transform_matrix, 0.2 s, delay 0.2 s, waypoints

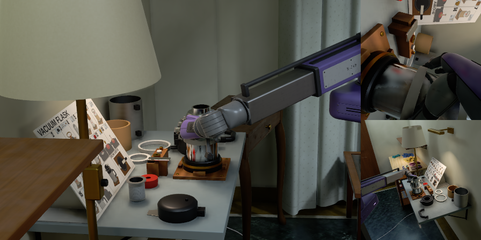R 406 565 121, 28 -83 -48, 95 31 2, 93, tips 16 -16 118, 21 106 118, 3 123 117, -14 117 113, -33 107 95. Base. Camera -707 1891 694, 64 -71 -28, -75 -66 -4
matrix: -0.128 0.950 0.283 0.406 0.460 0.310 -0.832 0.565 -0.879 0.024 -0.476 0.121; gripper: 0.093; thumb: 0.016 -0.016 0.118; index: 0.021 0.106 0.118; middle: 0.003 0.123 0.117; ring: -0.014 0.117 0.113; little: -0.033 0.107 0.095
base: 0.000 0.000 0.000

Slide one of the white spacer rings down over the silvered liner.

matrix: -0.133 0.953 0.272 0.406 0.466 0.302 -0.831 0.565 -0.875 0.016 -0.485 0.100; thumb: 0.015 -0.008 0.121; index: 0.021 0.097 0.121
